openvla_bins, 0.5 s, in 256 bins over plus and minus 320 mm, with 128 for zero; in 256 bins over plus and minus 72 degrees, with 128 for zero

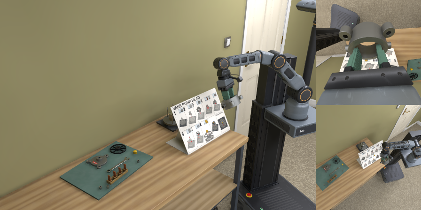R 396 -50 1796, 26 94 23, -62 35 -71, 39. Base. Camera 1097, -2 -90 -43

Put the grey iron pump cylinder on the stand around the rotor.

128 128 128 128 128 128 164 121 128 134
